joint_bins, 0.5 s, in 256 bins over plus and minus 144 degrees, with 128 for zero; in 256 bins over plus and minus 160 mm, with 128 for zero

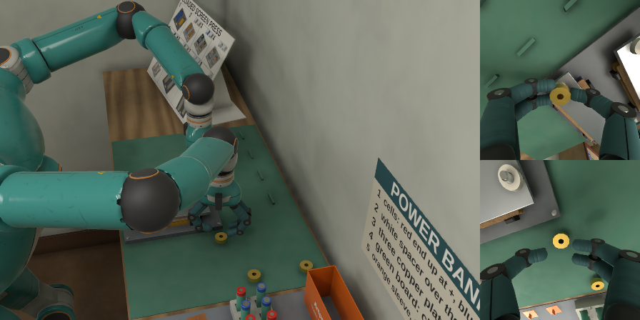R joints 120 62 -96 102 -79 73 -102, 514 -152 856, 0 0 -100, 96 -26 0, 33, tips 0 -26 129, 12 24 131, -12 24 131. L joints 124 48 -95 95 -76 74 -61, 511 58 869, 0 0 -100, -66 -75 0, 18, tips 0 20 129, 12 -14 130, -12 -16 131. Torso joints 395. Base. Camera 331 -1035 1690, 20 79 -58, 97 -24 1

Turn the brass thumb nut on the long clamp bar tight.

128 128 128 128 128 128 128 67 128 128 128 128 128 128 128 128 128 125 128 132 128 125 131 72 7 128 128 128 128 128 128 128 127 129 128 128 128 128
